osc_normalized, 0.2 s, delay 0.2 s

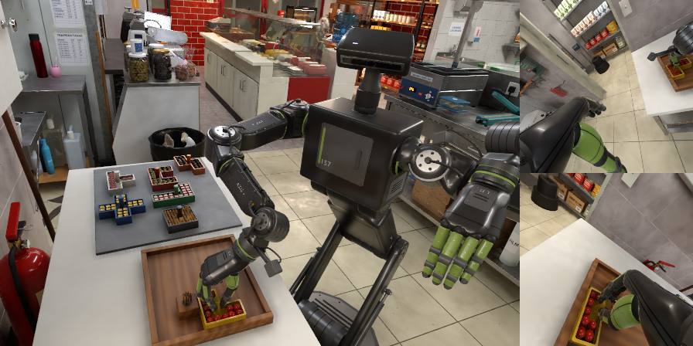R 558 16 62, 4 -2 -100, 86 -51 4, 5, tips 14 35 124, 24 54 126, 6 56 125, -10 43 56, -22 42 51. L 344 363 305, 0 0 -100, -100 0 0, 96, tips 15 12 123, 21 -106 124, 4 -106 125, -13 -107 122, -28 -104 102. Base. Camera 909 440 684, -65 -60 -46, -70 71 7

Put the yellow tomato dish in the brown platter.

[0.000, 0.000, 0.000, 0.000, 0.000, 0.000, 1.00, 0.000, 0.000, 0.000, 0.000, 0.000, 0.000, 0.000, 0.000, 0.000, 0.000, 0.000, 0.000, 0.000, 0.000, 0.000, 0.000, 0.000, 0.000, 0.000, 0.000, 0.000, -1.00, 0.000, 0.000, 0.000, 0.000, 0.000, 0.000, 0.000, 0.000, 0.000, 0.000, 0.000, 0.000, 0.000, 0.000, 0.000, 0.000, 0.000, 0.000]
